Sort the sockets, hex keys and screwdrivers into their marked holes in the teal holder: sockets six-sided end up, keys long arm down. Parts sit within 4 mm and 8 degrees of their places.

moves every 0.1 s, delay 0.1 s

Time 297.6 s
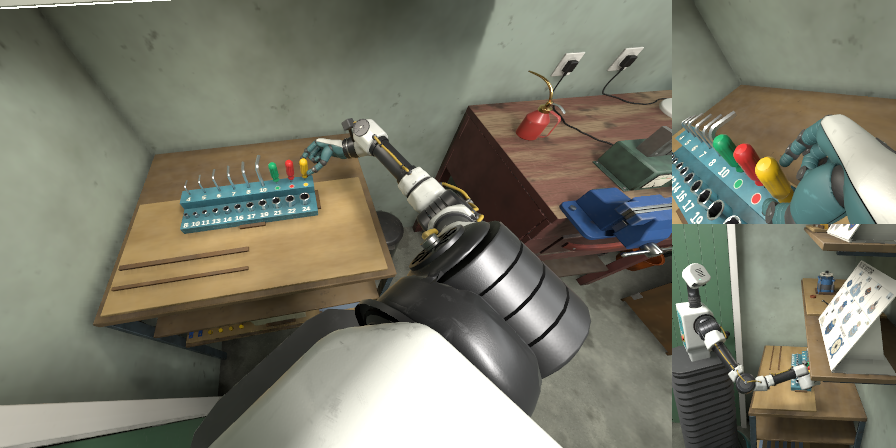C556 R477637392429555456448500585023t515521624i515573625m506543573r490540566l479539559e558606319 E457555

R516481503
R513474490
R510468476
R504468466
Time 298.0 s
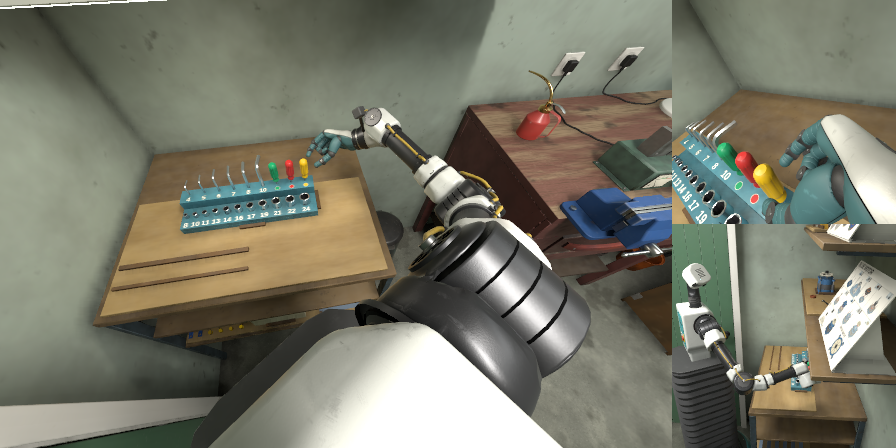C556 R483628391429555456448500585023t515521624i515573625m506543574r490540566l478539560e566600320 E457555

R500471465
R498477471
R497485480
R497492489
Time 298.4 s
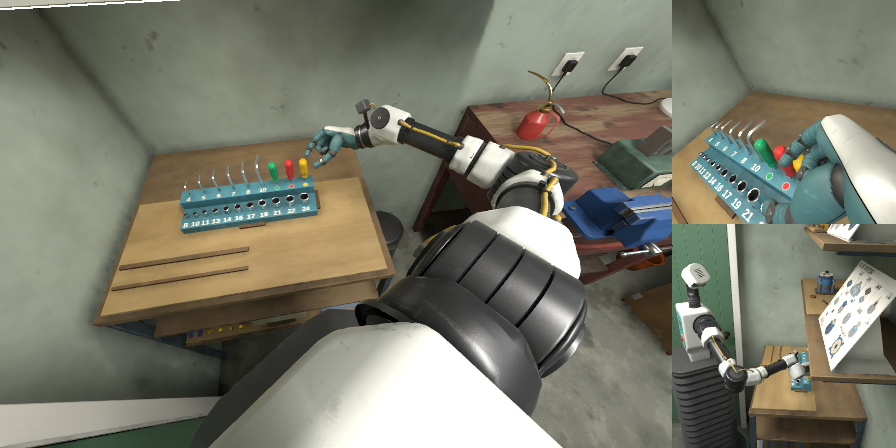C556 R484618379429555456448500585023t515521624i515573625m506543574r490540566l478539560e583581320 E457555

hold
hold
hold
hold
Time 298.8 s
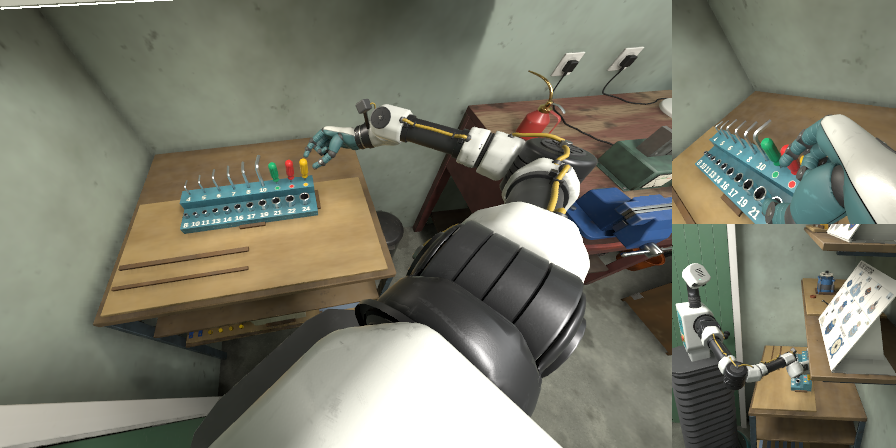C556 R483617377429555456448500585023t515521624i515573625m506543574r490540566l478539560e585575320 E457555

hold
hold
R498499499
hold
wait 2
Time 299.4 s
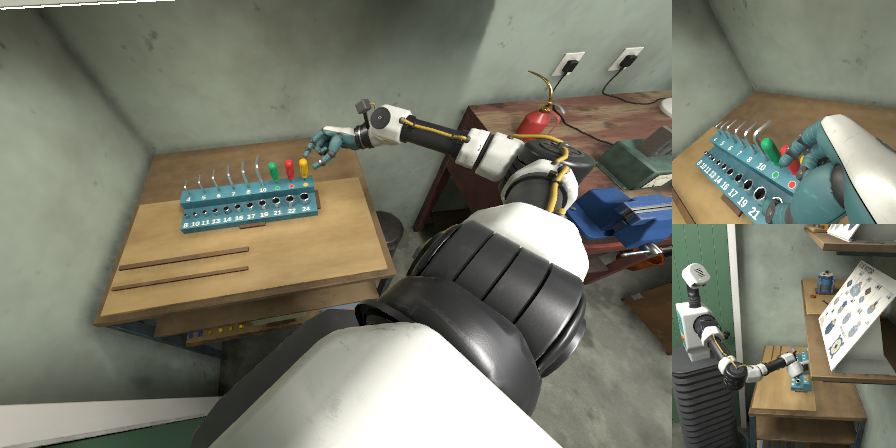C556 R483617377429555456448500585023t515521624i515573625m506543574r490540566l478539560e585576320 E457555

R501495500499498501500t500489500i500511500
R503491501498496502500
R506485502497493503500i500509500
R508481502496491505500
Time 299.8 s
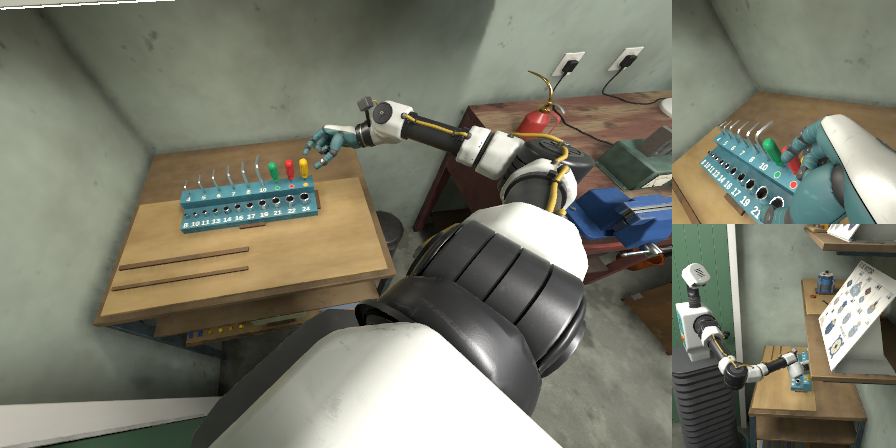C556 R484615377429553453445501584035t515513624i515581626m506543574r490540566l478539560e585575320 E457555

R509478502496490506500
R509478502496489506500
R508480502496490505500
R506484501497492504500
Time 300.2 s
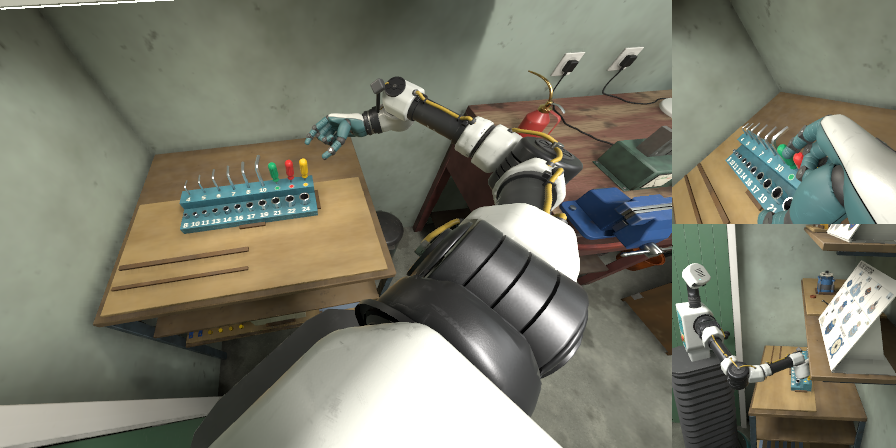C556 R488607378433545441434501575039t515510624i515584626m506543574r490540566l478539560e581577322 E457555

R503490500498495502500
R502493499499497502500
R501496499499498501500
hold
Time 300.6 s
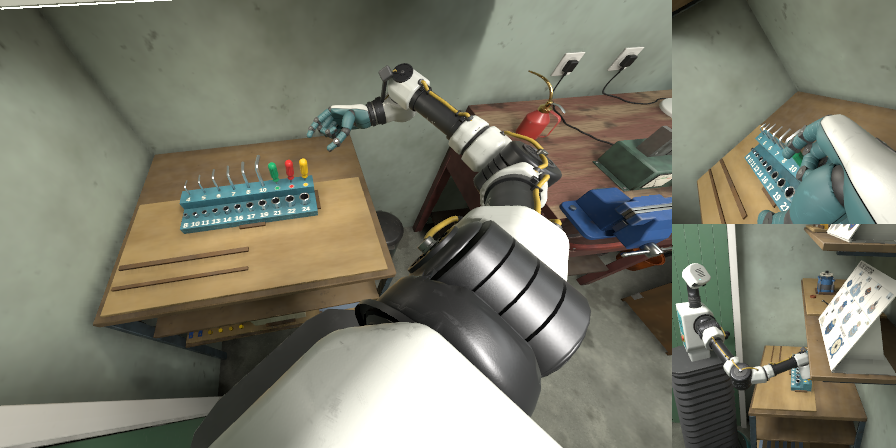C556 R490602378436539434428500569039t515510624i515584626m506543574r490540566l478539560e578580324 E457555

hold
hold
hold
hold
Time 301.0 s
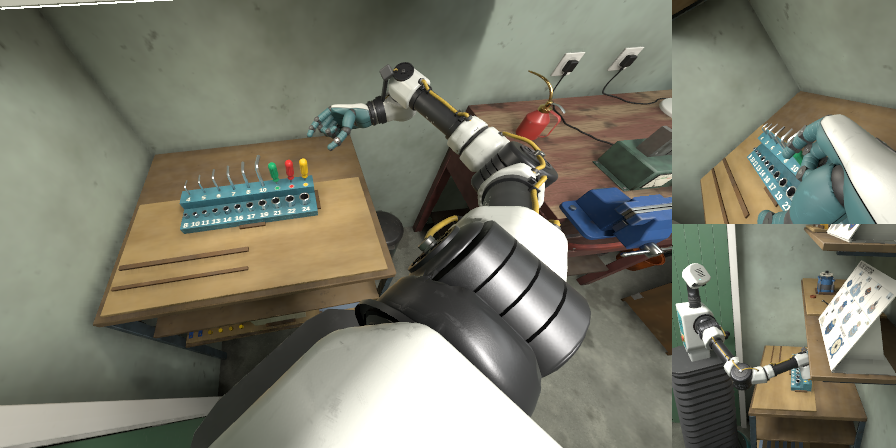C556 R491602379437539433427500569039t515510624i515584626m506543574r490540566l478539560e577581324 E457555

hold
hold
hold
hold
